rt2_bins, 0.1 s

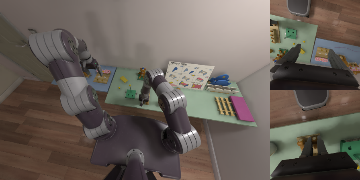R 389 -22 32, 0 0 -100, 2 100 0, 19. L 419 376 383, 0 0 -100, 0 100 0, 94. Base. Camera 10 11 909, 50 7 -86, 14 -99 0

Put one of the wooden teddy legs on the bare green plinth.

0 129 132 135 129 129 126 255 128 128 128 128 128 128 0 128 128 128
